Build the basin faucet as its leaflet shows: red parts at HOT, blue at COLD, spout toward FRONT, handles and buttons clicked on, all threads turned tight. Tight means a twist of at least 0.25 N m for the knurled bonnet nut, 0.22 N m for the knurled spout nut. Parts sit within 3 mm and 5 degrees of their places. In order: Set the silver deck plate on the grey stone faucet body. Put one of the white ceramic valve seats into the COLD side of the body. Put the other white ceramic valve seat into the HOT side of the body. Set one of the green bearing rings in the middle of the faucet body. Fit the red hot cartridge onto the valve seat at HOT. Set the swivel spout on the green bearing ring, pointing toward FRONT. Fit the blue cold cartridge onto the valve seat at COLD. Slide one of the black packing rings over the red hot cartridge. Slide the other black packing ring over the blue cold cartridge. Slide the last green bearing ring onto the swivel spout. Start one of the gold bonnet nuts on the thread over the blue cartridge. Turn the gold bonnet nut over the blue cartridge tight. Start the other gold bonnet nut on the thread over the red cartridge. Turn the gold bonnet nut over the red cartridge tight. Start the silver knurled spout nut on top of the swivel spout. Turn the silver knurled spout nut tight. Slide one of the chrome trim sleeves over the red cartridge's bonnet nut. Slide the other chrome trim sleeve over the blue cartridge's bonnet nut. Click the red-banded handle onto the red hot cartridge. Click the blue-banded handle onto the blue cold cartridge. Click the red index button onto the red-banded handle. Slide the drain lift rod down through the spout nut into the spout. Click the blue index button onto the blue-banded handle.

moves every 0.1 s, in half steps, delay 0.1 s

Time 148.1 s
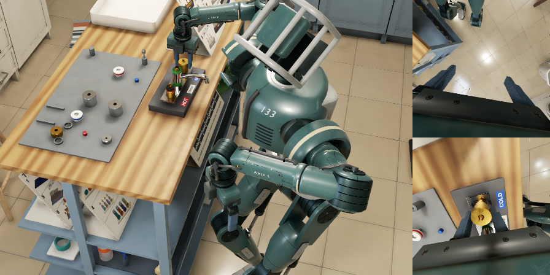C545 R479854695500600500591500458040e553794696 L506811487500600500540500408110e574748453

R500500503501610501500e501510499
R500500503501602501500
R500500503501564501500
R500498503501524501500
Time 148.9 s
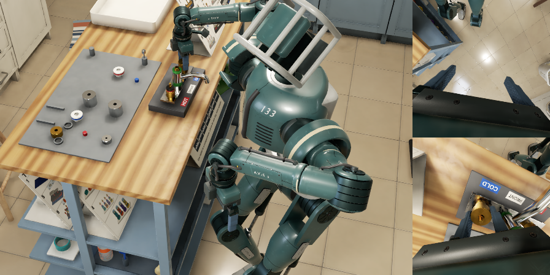C545 R479854695500600500534500406040e553796696 L506811487500600500540500408110e573748453

R500500503501444501500
R501500501500412500500e504500498
R500500500500398500500
R500502500500396500500e500496500
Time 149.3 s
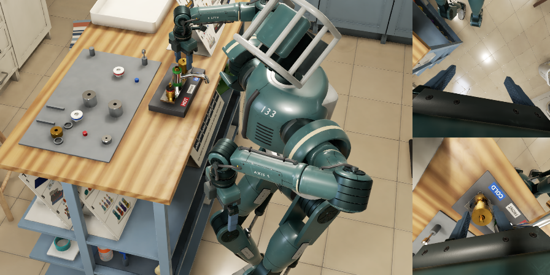C545 R479854696500600500574500433052e553795696 L506811487500600500540500408110e574748453

R501502499501396499500
R500498500501396499500e499492501
R500498500500394500500
R500500500500394500500e500496500
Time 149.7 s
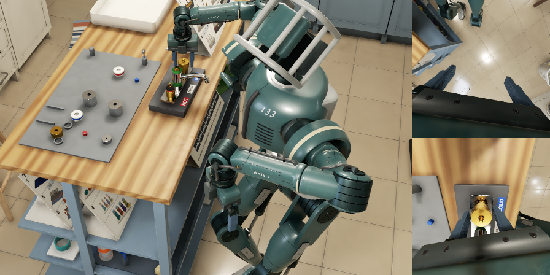C545 R479854696500600501600500504052e553793696 L506811487500600500540500408110e574748453

R500500500500396500500
R500500500500396500500e499500499
R500500500500396500500
R500502500500396500500e497494500
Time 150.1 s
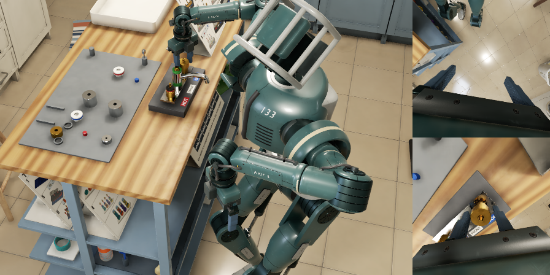C545 R479854696500600501568500573052e553792696 L506811487500600500540500408110e574748453

R500500500501396499500e496496502
R500498500501396499500
R500500500499396499500e499496501
R500500500499394499500
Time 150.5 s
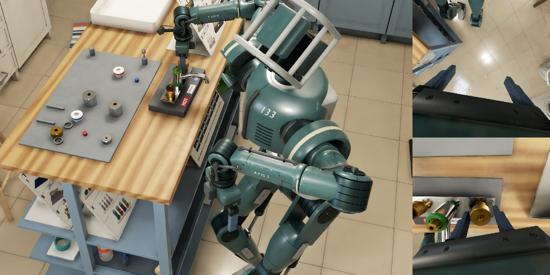C545 R479854696500600501497499600052e553791697 L506811487500600500540500408110e574748453

R500502500500394500500e501500501
R500500500500396500500
R500500500500396500500e500500500
R500500500500396500500
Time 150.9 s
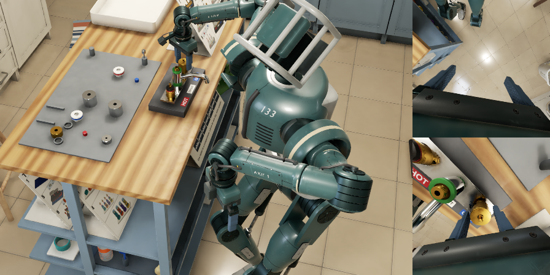C545 R479854696500600501427500569052e553790697 L506811487500600500540500408110e573748453

R500500500500396500500e500500500
R500500500501396499500
R500500500501396499500e499500501
R500500500500394500500
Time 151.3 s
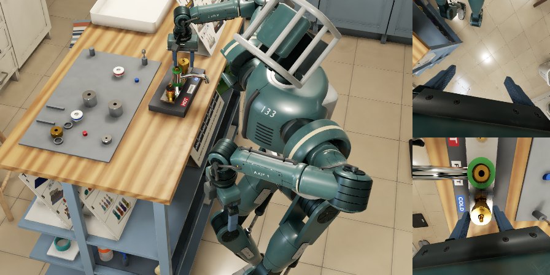C545 R479854696500600501400500497052e553789697 L506811487500600500540500408110e574748453

R500500500499396499500e500498500
R500500500500396497500
R500500500500396500500e500500500
R500500500500398500500
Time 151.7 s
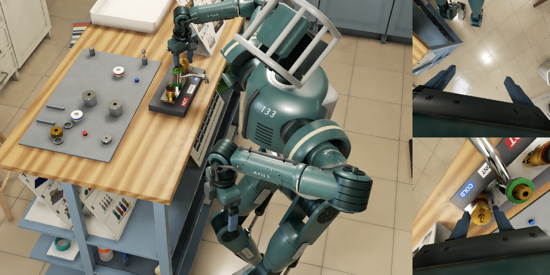C545 R479854696500600501431501428052e552789697 L506811487500600500540500408110e574748453

R500500500500416500500
R499500499500440500482e500500500
hold
R500500500500504500500
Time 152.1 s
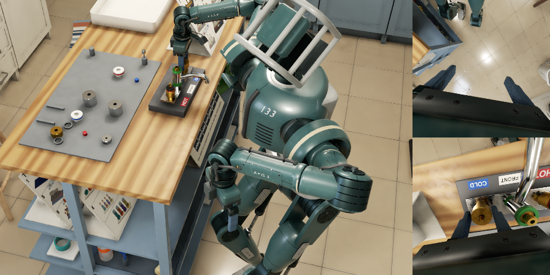C545 R479854696500600500479500402042e552788697 L506812487500600500540500408110e573748453

R501500501500550500500
R501500501500590500500e500502500
R501500501500608500492
R501500501500612500500e500506500
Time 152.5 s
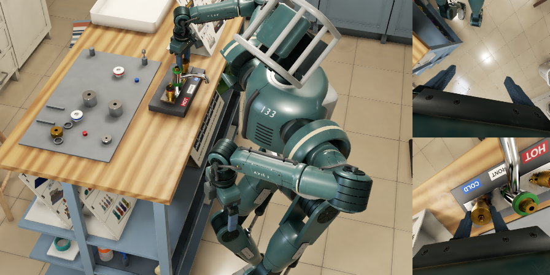C545 R479854696500600500439500421040e552788697 L506811487500600500540500408110e574748453

R501500501500610500500
R501500501500610500500e503506500
R500500500500610500500
R500500500501610501500e503506500
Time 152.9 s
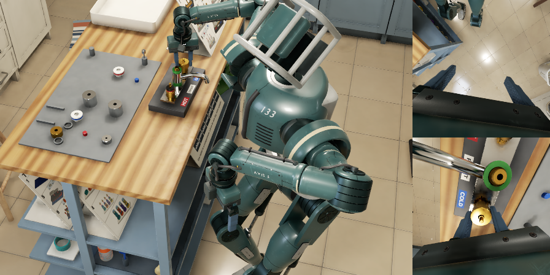C545 R479854696500600500400500491040e552789697 L506811487500600500540500408110e574748453

R499500501501608501500
R499500501500608503500e503508500
R499500501500610503500
R499500501501610501500e503506500
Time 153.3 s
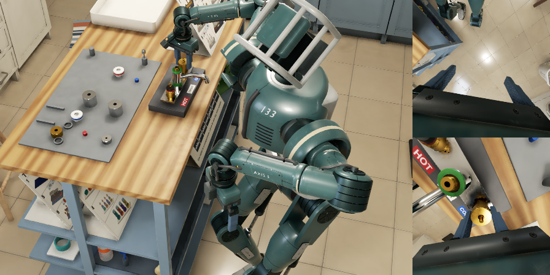C545 R479854696501600500425500566040e552790697 L506811487500600500540500408110e574748453

R499500501501610501500
R499498501501608501500e500504500
R497498503501608501500e501508499
R497498503501610501500
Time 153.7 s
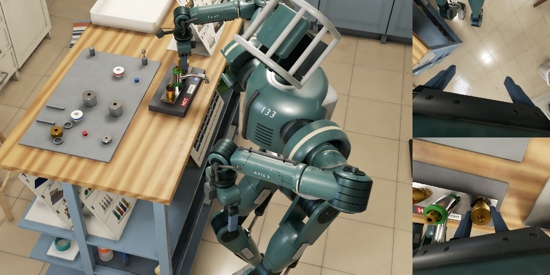C545 R479854695501600500496500600040e553791697 L506811487500600500540500408110e574748453

R497498503501610501500e500502500
R497498503501610501500e500506500
R499498504501610501500e501510499
R499498504501610501500
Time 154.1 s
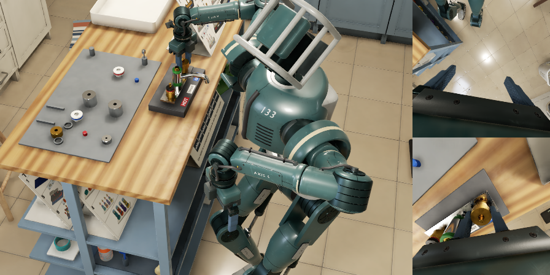C545 R479855695500600500571500571040e553792696 L506812487500600500540500408110e574748453

R499498504501610501500e500502500
R499498504503610500500e500506500
R499498504503610500500
R499498504501610501500e501508499
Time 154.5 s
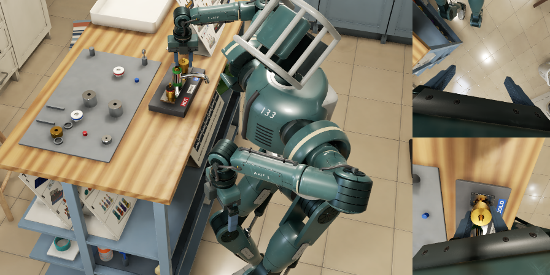C545 R479855695500600500600500497040e553794696 L506811487500600500540500408110e574748453

R500498506501610501500
R500498506501608501500e501510499
R500498506501608501500
R502498504501604501500e501510499
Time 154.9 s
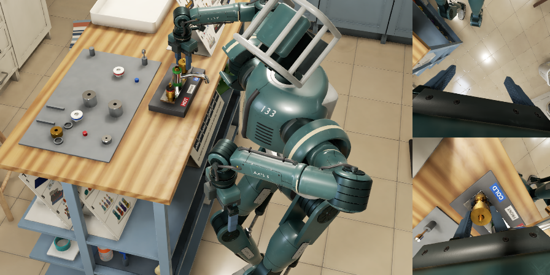C545 R479855695500600500567500426040e553795696 L506812487500600500540500408110e573747453

R502498504501566501500
R502498504501524501500
hold
hold
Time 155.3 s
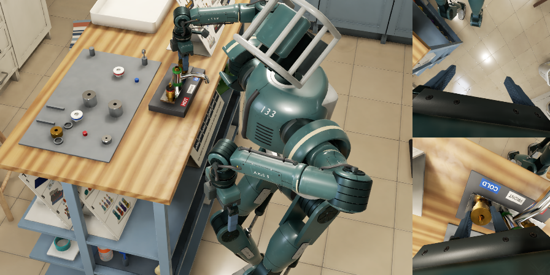C545 R479855695500600500533500406040e553797696 L506811487500600500540500408110e574748453

R500500500500500500500
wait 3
R501500501501490499511
R502498504503476500500
R500498503501442501500e503494500
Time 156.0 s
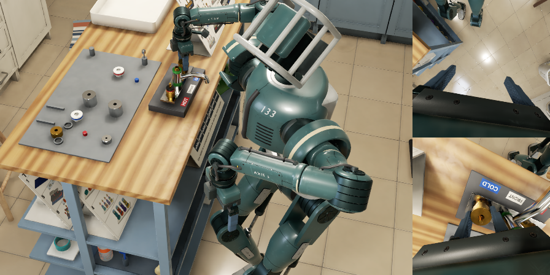C545 R479855695500600500535500406043e553796696 L506811487500600500540500408110e573748453

R500500500500408500500e500496500
R500500500500392497500
R500500500501388499500e500494500
R500500500500390500500
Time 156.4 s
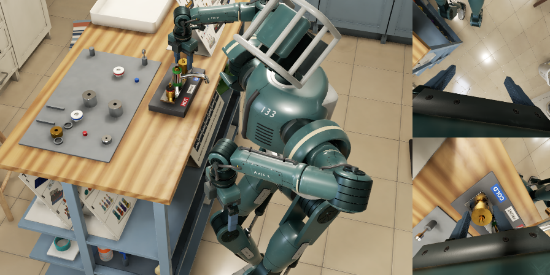C545 R479854696500600501582500442051e553794696 L506811487500600500540500408110e574748453

R500500500500390500500e500494500
R500500500500390500500
R500500500500390500500e500494500
R500500500501390499500e500500500
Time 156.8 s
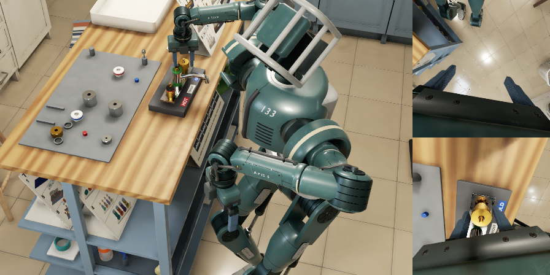C545 R479854696500600501598500521051e553793696 L506812487500600500540500408110e573748453

R500500500501388499500
R500500500499390499500e499492501
R500500500499390499500
R500500500500390500500e499496501
